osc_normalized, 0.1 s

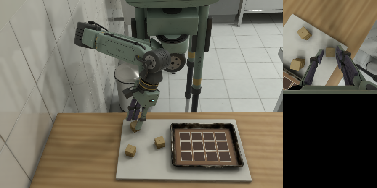R 551 -138 56, 19 -32 -93, -86 -52 0, 39. Camera 1178 -46 772, -73 -7 -68, -5 100 -6

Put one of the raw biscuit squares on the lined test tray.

[0.000, 0.000, 0.000, 0.000, 0.000, 0.000, 0.57]
